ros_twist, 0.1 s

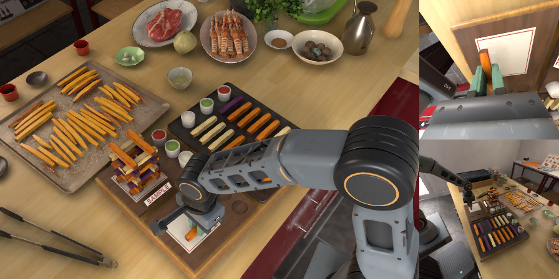R 427 28 103, 0 1 -100, 97 -25 0, 14. Camera 196 384 930, 31 -54 -78, -87 -49 -1

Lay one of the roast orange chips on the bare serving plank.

twist: {linear: {x: 0.041, y: 0.008, z: -0.062}, angular: {x: 0.00, y: 0.00, z: 0.00}}
gripper: {position: 0.012}
